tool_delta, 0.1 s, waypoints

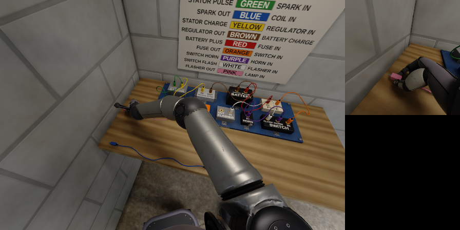R -246 593 512, -65 74 15, 23 1 97, 3, tips 13 27 104, 14 49 105, 5 37 58, -8 34 51. Base. Head -14 52. Camera 616, 0 78 62, 100 0 0

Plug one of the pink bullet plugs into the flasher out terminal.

R514500485499500501497t501512496i502489496m500500499r500500500 B500500500
